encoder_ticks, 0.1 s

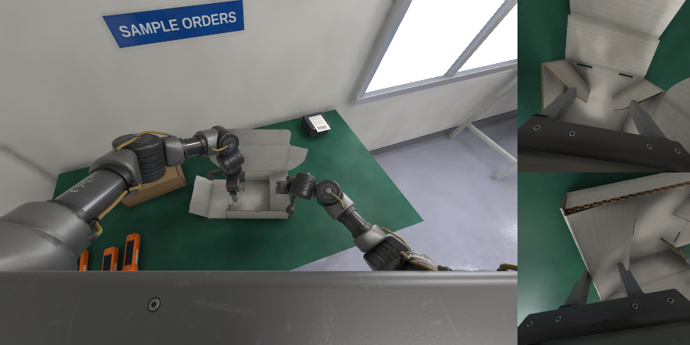R joints 17 14 -36 88 -32 -62 68, 520 -108 85, 42 18 -89, -7 98 17, 48. L joints 62 7 -95 60 -68 -20 50, 520 97 90, 0 0 -100, 100 0 0, 94. Torso joints 938. Base. Head 0 57. Camera 118 0 841, 54 0 -84, 0 -100 0
2236,2212,1639,3052,1684,1341,2826,48,2753,2133,965,2733,1275,1824,2619,94,938,0,0,2048,2048,2700

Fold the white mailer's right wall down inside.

2276,2209,1508,3013,1829,1267,2811,41,2747,2129,961,2718,1284,1831,2605,94,938,0,0,2048,2049,2700
